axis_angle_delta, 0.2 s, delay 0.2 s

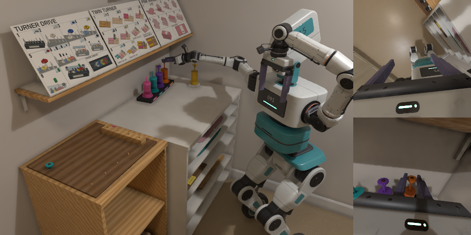R 331 -927 193, 51 -82 -26, -85 -53 1, 33. L 275 133 352, 0 0 -100, 0 -100 0, 128. Base. Camera 1131 1040 876, -36 -80 -48, -91 41 0

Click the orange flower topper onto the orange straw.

right position: 0.0 0.0 -0.8; rotation: 0.99 0.08 0.11 0.1; gripper: 2.2
left position: 0.0 0.0 0.0
base: 0.0 0.0 0.0
